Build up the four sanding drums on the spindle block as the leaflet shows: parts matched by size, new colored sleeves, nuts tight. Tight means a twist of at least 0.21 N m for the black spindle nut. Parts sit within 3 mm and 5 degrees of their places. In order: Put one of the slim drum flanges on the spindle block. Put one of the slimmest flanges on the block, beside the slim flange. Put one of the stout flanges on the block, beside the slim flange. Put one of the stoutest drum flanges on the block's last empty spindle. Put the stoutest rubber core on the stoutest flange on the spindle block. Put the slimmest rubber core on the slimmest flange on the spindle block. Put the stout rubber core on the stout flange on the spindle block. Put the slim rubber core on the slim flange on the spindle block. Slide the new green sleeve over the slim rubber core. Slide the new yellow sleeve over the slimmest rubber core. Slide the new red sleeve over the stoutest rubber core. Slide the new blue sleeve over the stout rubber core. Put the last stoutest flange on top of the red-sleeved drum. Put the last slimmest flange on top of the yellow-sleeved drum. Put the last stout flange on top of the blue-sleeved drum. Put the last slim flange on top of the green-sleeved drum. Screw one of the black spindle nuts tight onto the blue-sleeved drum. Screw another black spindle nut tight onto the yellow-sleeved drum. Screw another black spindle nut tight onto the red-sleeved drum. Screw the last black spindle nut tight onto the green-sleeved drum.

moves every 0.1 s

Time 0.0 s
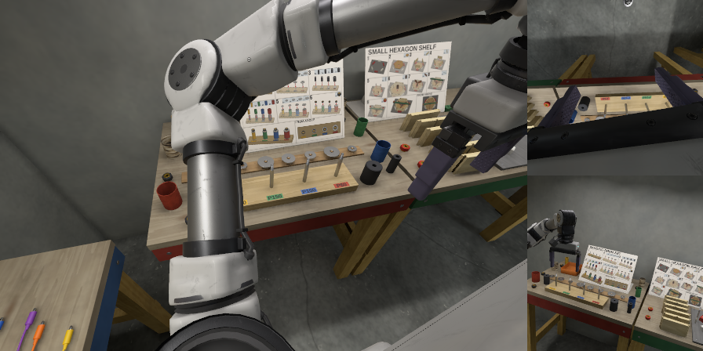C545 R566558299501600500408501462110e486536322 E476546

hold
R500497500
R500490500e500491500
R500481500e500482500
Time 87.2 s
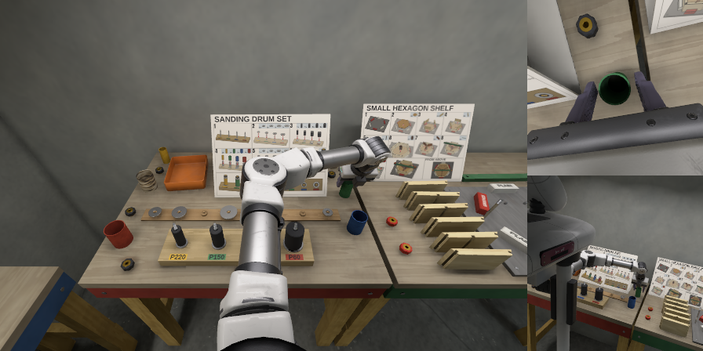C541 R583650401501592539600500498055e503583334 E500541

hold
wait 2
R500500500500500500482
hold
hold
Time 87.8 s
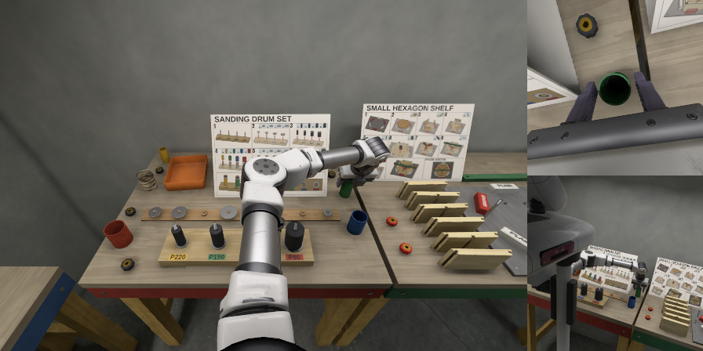C541 R583650401501592539600500498049e503584334 E500541

hold
R500498500
R500491500
R500481500
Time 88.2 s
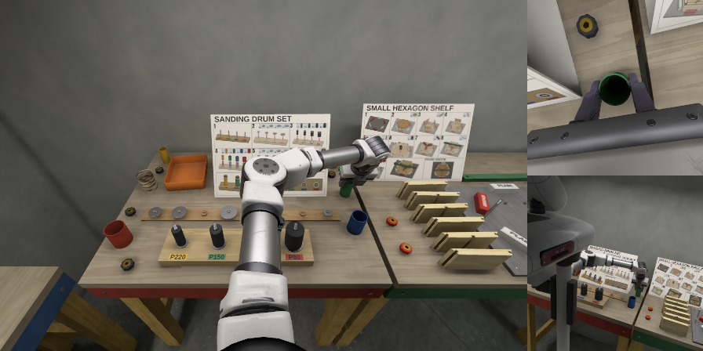C541 R583649401501592539600500498039e503583334 E500541

R498466499
R495454497
R485449492
R474454486e468478496
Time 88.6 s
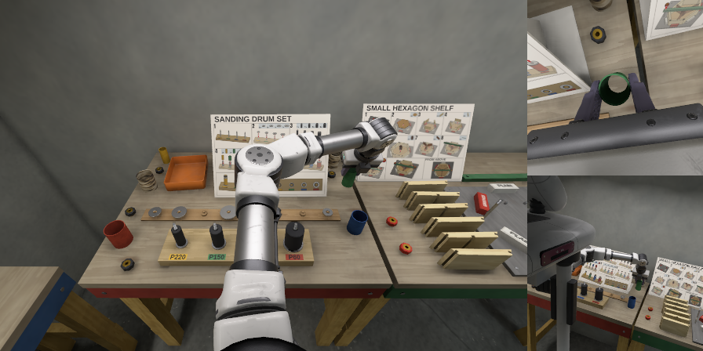C541 R580633399501592539600500498039e499575334 E500541

R461466480
R453478476
R448487473
R448491472
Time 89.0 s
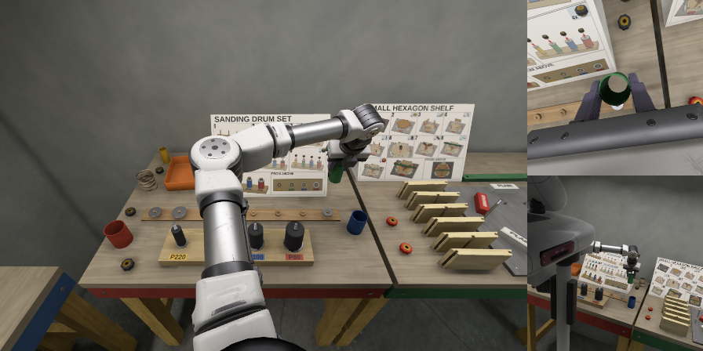C541 R563622391501592539600499498039e479569330 E500541

R447493472499500501500
R447493472
R447493472
R447493472
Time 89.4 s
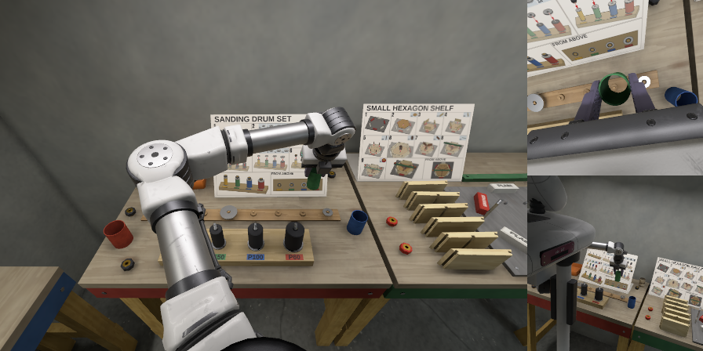C541 R542619380501592539600500498039e458566321 E500541

R447494472
R447493473
R447493472
R447493472
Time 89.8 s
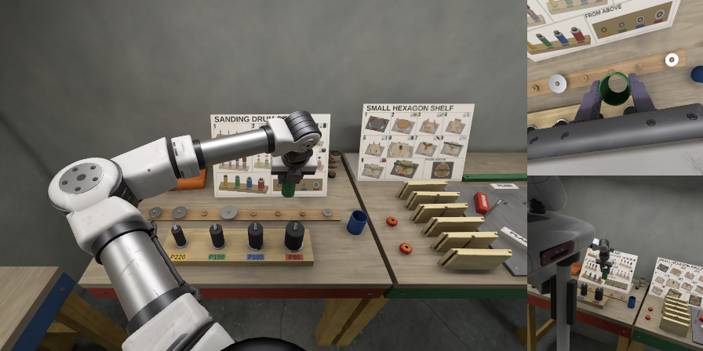C541 R521616370501592539600500498039e439564306 E500541

R447494472
R448493473
R448493473
R448493472e471510445
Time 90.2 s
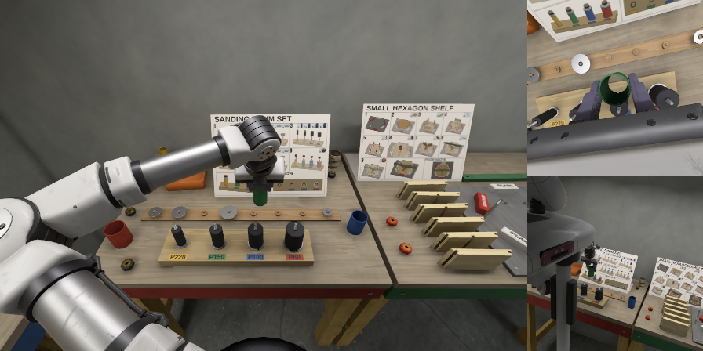C541 R502613361501592539600500498039e424565286 E500541

R447493472e474510441
R448494473e479512442
R451499475e484511444
R458505477
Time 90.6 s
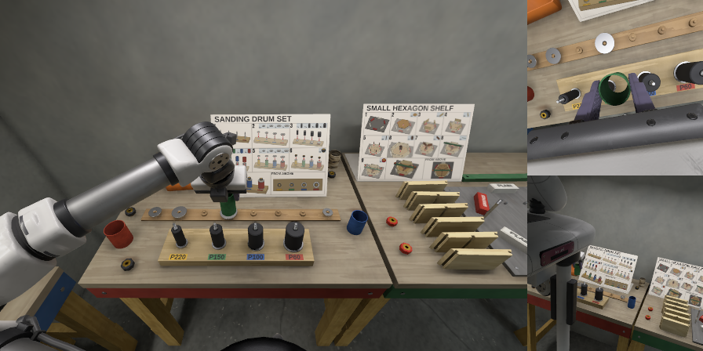C541 R481610350501592539600500498039e415570263 E500541

R472513485
R486517493
R496513499
R499506500
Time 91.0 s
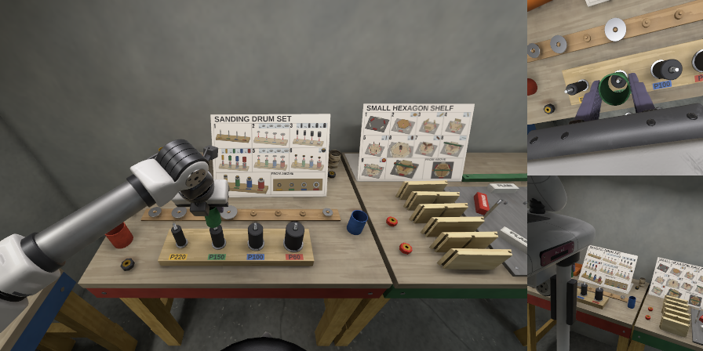C541 R471616345501592539600500498039e413574253 E500541

hold
hold
hold
R500506501
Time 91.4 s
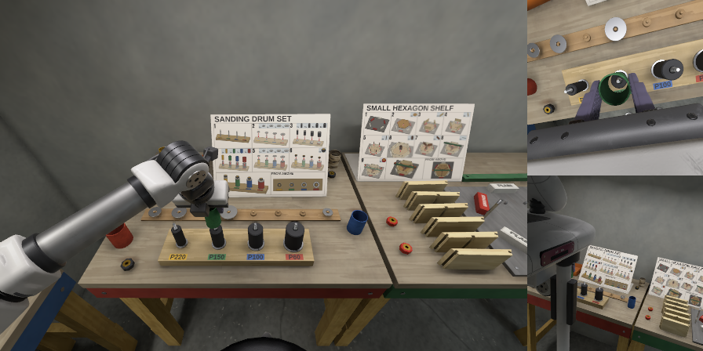C541 R471616345501592539600500498039e413575253 E500541

R500513502
R501518502
R500517501
R500514500
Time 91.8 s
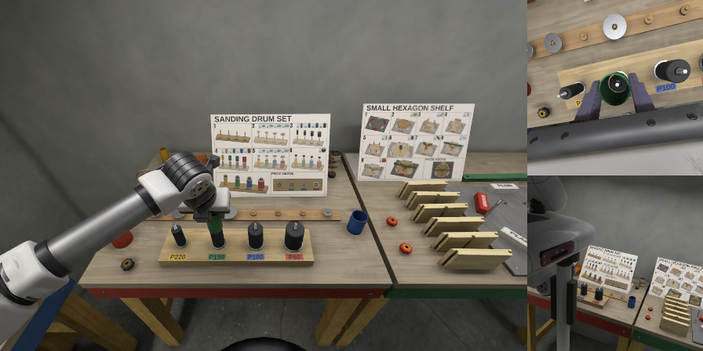C541 R471623346501592539600500498039e412577254 E500541

R500512499
R500510500
R500511500
R500516500
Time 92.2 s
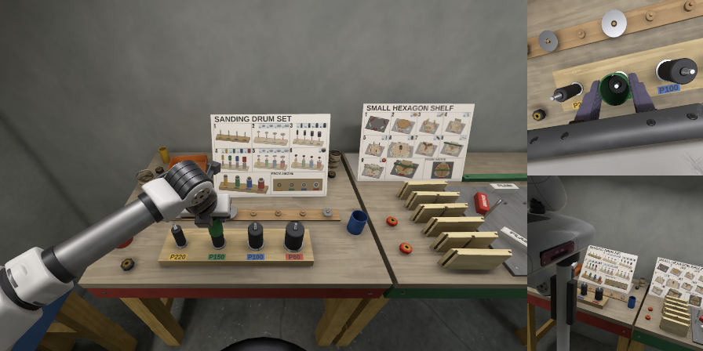C541 R471627346501592539600500498039e412580254 E500541

R500523500
R500529500
R500530500
R500524500
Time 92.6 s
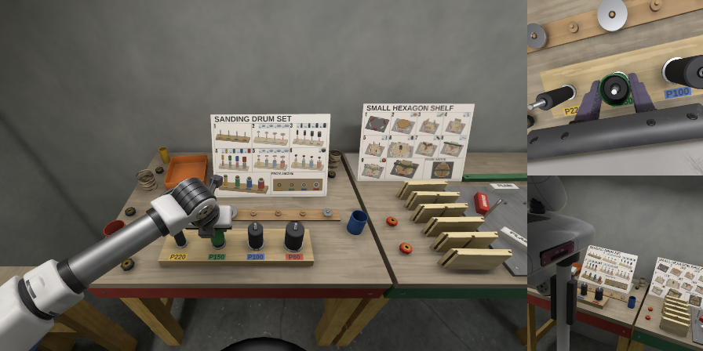C541 R471637346501592539600500498039e412585253 E500541

R500517500
hold
R500503500
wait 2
R500501500500500500514
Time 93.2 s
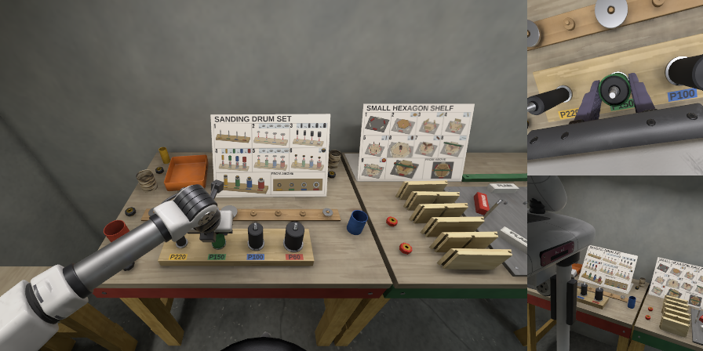C541 R471641346501592539600500498039e412587253 E500541

hold
hold
hold
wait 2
R500495500
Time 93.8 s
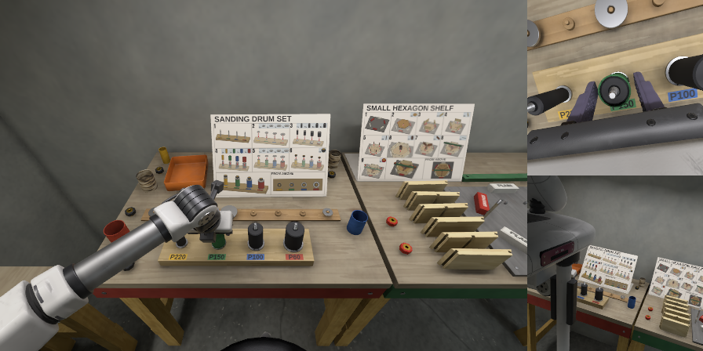C541 R471642346501592539600500498053e412587253 E500541

R500488501
R498478507500499500500
R496469518500497500500
R493470532500494500500
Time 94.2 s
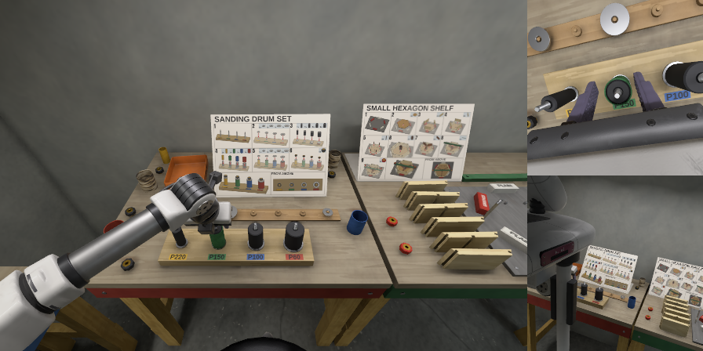C541 R471634349500592539600500500053e413583256 E500541

R490481545500491500500
R487492553500489500500
R487497555500488500500
R487499554501489500500
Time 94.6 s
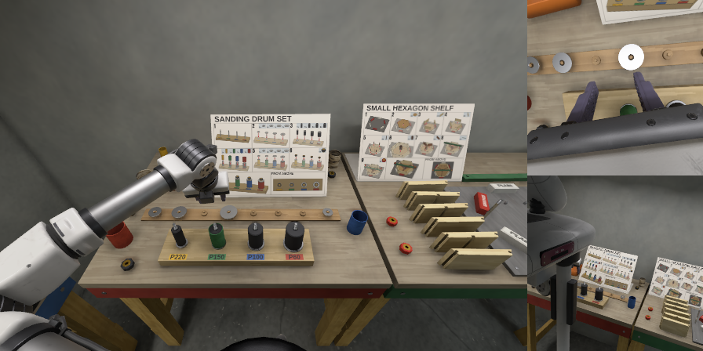C541 R466629368495592538599500514053e416579272 E500541

R487500552501489500500
R489500544501491500500
R492500532501493501500
R495500519501496501500
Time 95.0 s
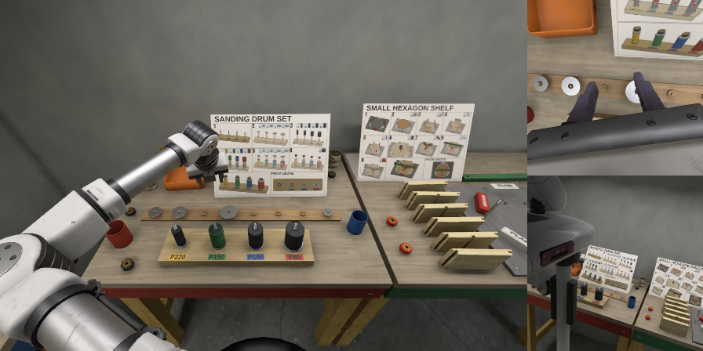C541 R463629386490592537597500526053e422579285 E500541

hold
R499500502
R499500500500500500500
hold
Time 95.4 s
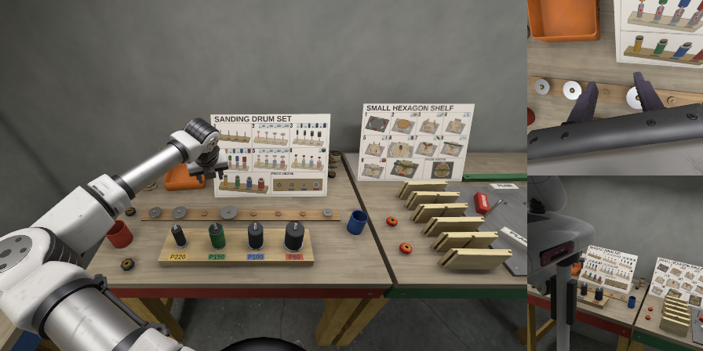C541 R462629388489592538596500528053e423578287 E500541

R500500500
B502503500
B504509500
B507517500
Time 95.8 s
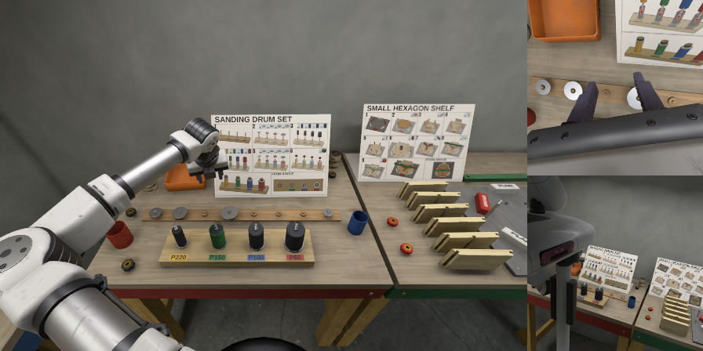C541 R462628388489592538596500528053e422578287 E500541

B510523500
B512529500
B514534500
B516538500
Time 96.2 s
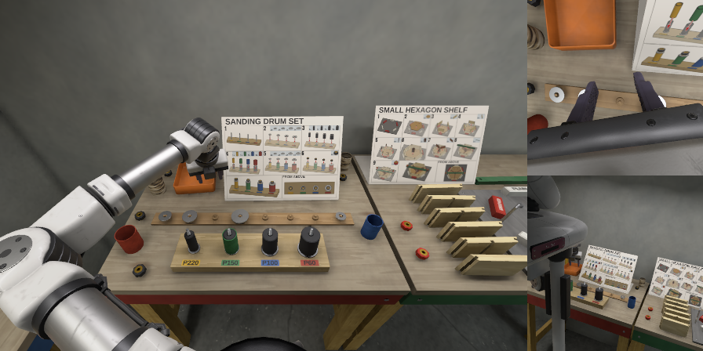C541 R462629388489592537596500528053e421578288 E500541

B518541501
B519544501
B519545501
B519544500
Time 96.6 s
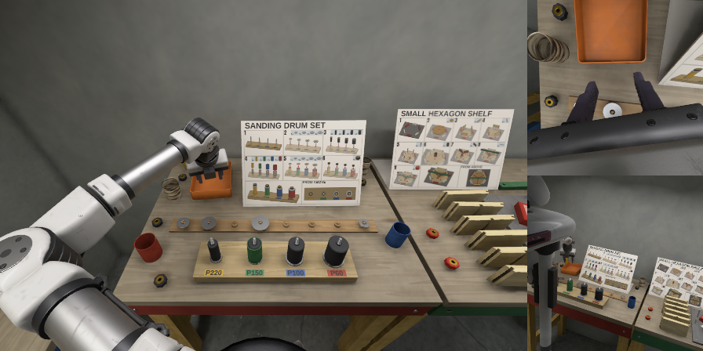C541 R462629388489592537596500528053e423578287 E500541

B518543500
B517541500
B515537500
B514532500
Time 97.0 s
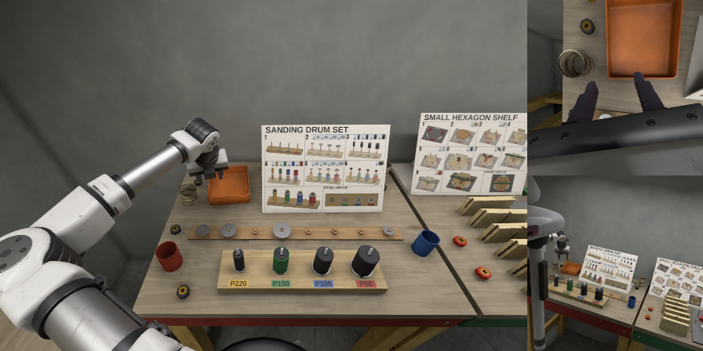C541 R462629388489592537596500528053e421578288 E500541

B512527500
B509521500
B506515500
B503508500
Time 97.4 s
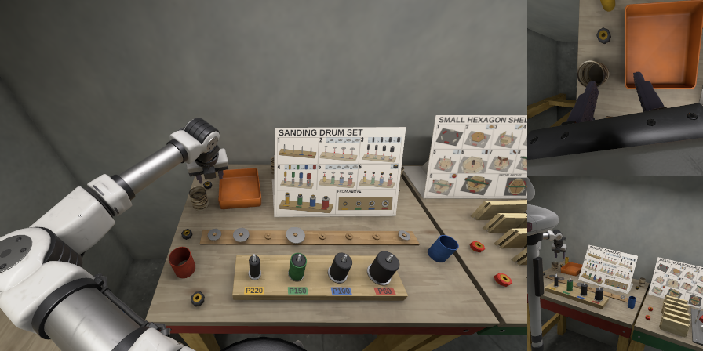C541 R462629388489592537596500528053e423578287 E500541

hold
hold
hold
hold
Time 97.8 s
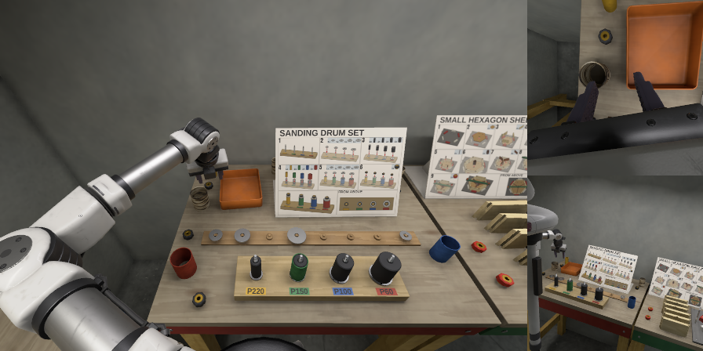C541 R462629388489592537596500528053e423578287 E500541

R499500501
R498500507500499500500
R497500516500497500500
R494500530500494500500
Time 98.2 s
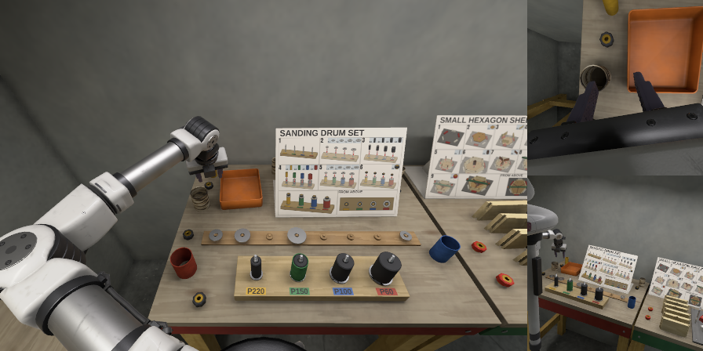C541 R461629391489592537596500529053e424578289 E500541

R491500541500491500500
R488500549500490500500
R487500552500489500500
R487499554501489500500
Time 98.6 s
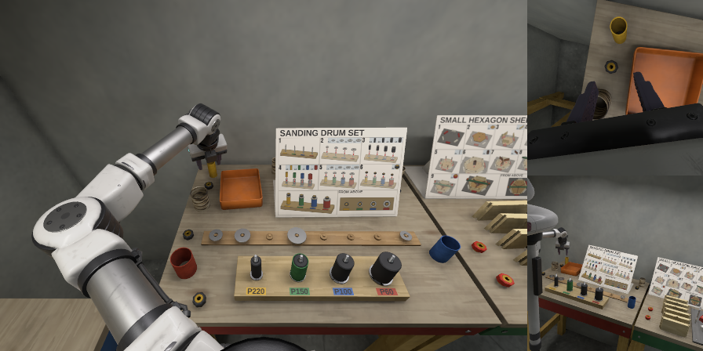C541 R457629409484593534591500542053e434578303 E500541

R488501553501489500500
R489509548501490500500
R491518539501492500500
R494522524
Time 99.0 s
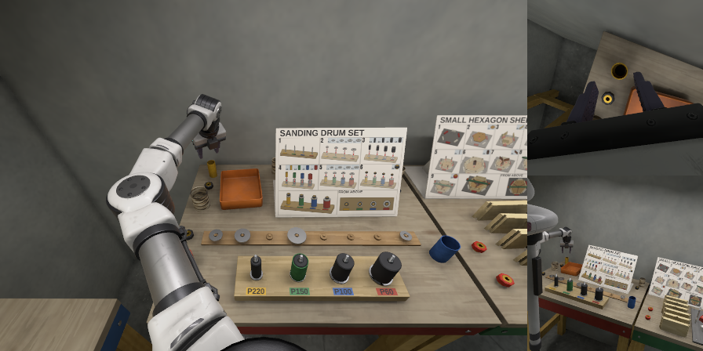C541 R454631426480593532585500553053e451580319 E500541

R497520511501498501500
R499511503
R500504501
hold
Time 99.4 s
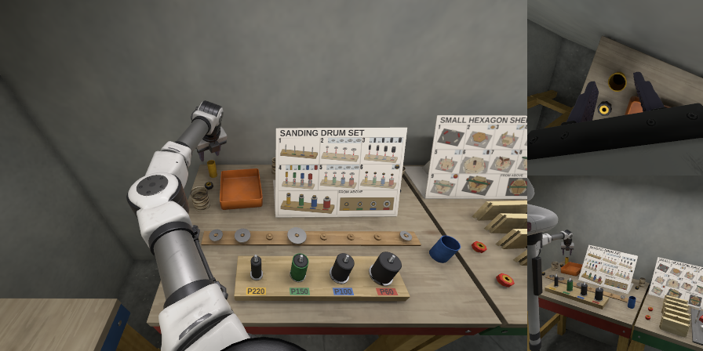C541 R453638430479592532584500555053e455582321 E500541

hold
hold
R500507501500500500494
R499514501
R499524501
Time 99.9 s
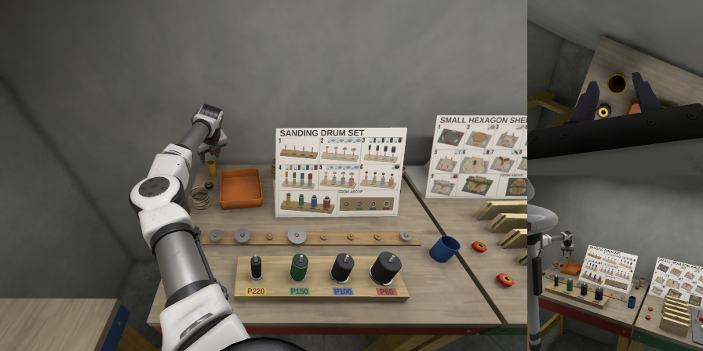C541 R452641430479592532584500555047e455584321 E500541

R499527500
R500525500
R500518500
R500509500
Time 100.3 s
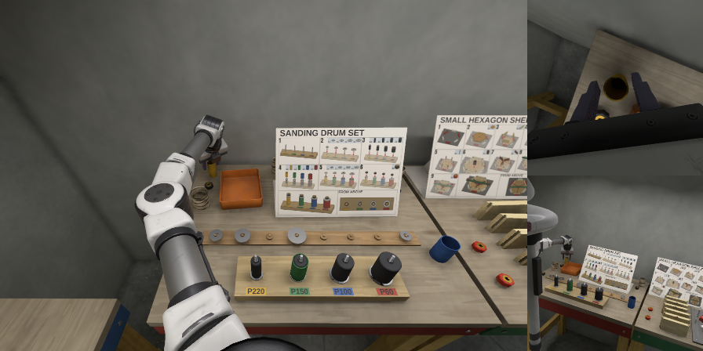C541 R452650430479592532584500555047e456588321 E500541

R500504500
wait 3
R500499500500500500482
hold
R500500500
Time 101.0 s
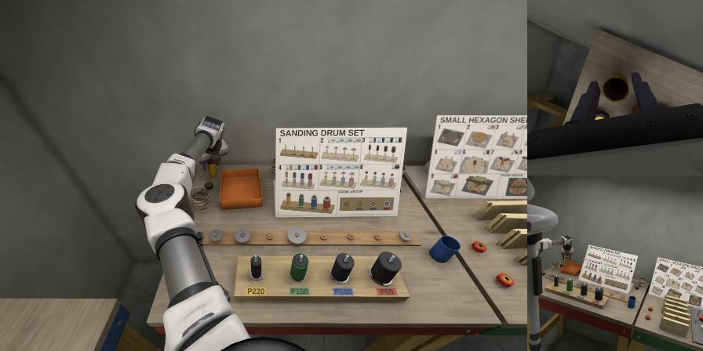C541 R452650430479592532584500555045e456589321 E500541

hold
hold
hold
R500497500
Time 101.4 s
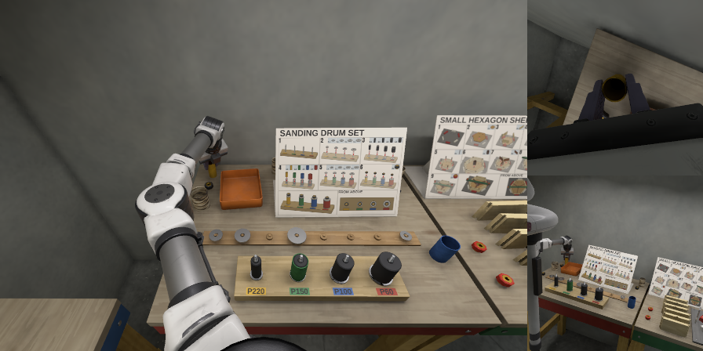C541 R452650430479592532584500555031e456589321 E500541

R500489500
R500475500
R500462500
R500452499
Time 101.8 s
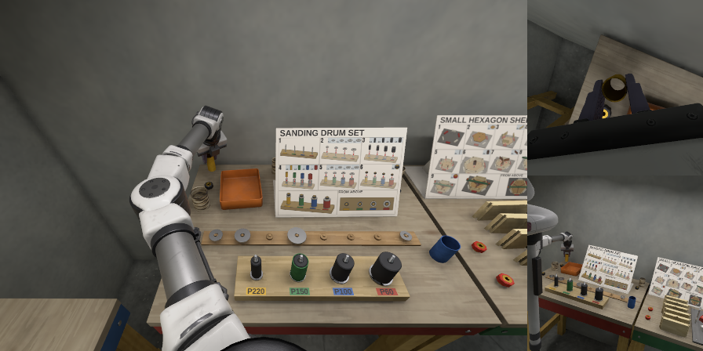C541 R452642430479592532584500555031e455584321 E500541

R501446498
R505446493500502500500
R512450484500504500500
R519461472500507500500
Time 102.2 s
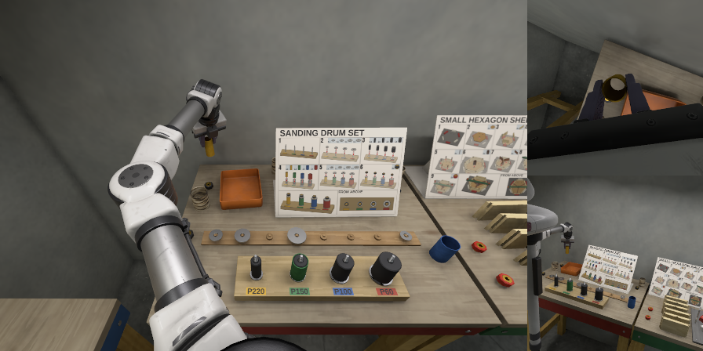C541 R455619426480592534585500552031e452574318 E500541

R525474462500509500500
R529488456499510500500
R532496454499511500500e470500471
R532501454499511500500
